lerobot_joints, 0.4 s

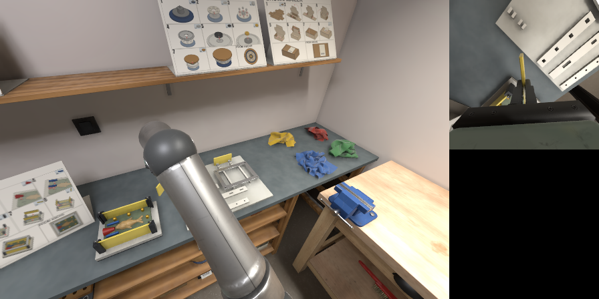R joints -22 42 -15 80 12 59 45, 633 132 1016, 1 0 -100, -65 -76 0, 5. Torso joints 578. Base. Camera 12 114 1604, 73 -33 -60, -41 -91 0
{"j1.pos": -22.2, "j2.pos": 41.7, "j3.pos": -15.2, "j4.pos": 80.0, "j5.pos": 11.6, "j6.pos": 59.4, "j7.pos": 45.2, "grip.pos": 4, "t1.pos": 577.7, "forward.pos": 0.0, "left.pos": 0.0, "turn_left.pos": 0.0}

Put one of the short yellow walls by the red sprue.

{"j1.pos": -30.2, "j2.pos": 41.8, "j3.pos": -10.6, "j4.pos": 78.0, "j5.pos": 8.2, "j6.pos": 60.9, "j7.pos": 42.1, "grip.pos": 0, "t1.pos": 577.7, "forward.pos": 0.0, "left.pos": 0.1, "turn_left.pos": 0.0}
